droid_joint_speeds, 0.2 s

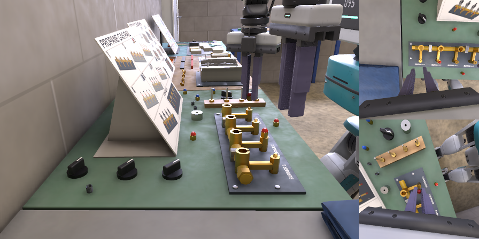R joints 111 12 -104 103 -72 77 -154, 377 7 84, 0 0 -100, -87 50 0, 13. L joints 115 66 -97 122 107 -98 -113, 360 280 146, 0 0 -100, 18 -98 0, 27. Torso joints 292. Base. Camera 531 757 316, 5 -93 -37, -100 -4 -3

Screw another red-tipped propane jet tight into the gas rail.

[-0.07, 0.02, -0.07, 0.05, -0.10, -0.07, 0.02, 1.00, 0.00, 0.00, 0.00, 0.00, 0.00, 0.00, 0.00, 0.79, 0.000, 0.000, 0.000, 0.00]
